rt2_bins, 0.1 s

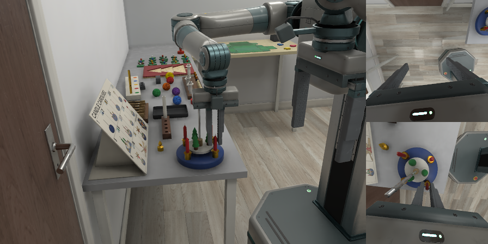R 501 87 82, 0 -1 -100, -99 16 0, 18. L 414 441 260, 0 0 -100, 0 -100 0, 128. Base. Camera 766 892 541, -18 -89 -42, -97 22 -4

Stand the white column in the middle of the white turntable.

0 128 128 131 128 128 128 218 128 128 128 128 128 128 0 128 128 128
